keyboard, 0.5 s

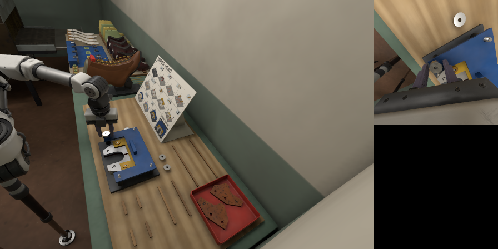R -267 562 539, 0 100 0, 98 0 21, 36. Base. Camera 649, 10 65 76, 99 -15 0

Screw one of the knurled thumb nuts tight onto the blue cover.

> q9 x36
